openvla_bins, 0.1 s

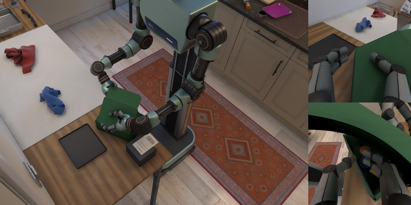R -186 12 1449, 53 84 9, -73 51 -46, 14, tips 0 -16 145, 12 15 146, -12 15 147. L -239 91 1352, -80 -7 59, 40 -80 45, 53, tips 0 34 145, 12 -36 147, -12 -36 147. Base. Camera 1281, 5 -60 -80

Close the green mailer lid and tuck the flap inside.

128 128 128 128 128 129 30 128 128 128 128 128 128 128 129 128 134 129 122 128 128 128 126 128 128 128 128 128 128 128 128 128 128 128 128
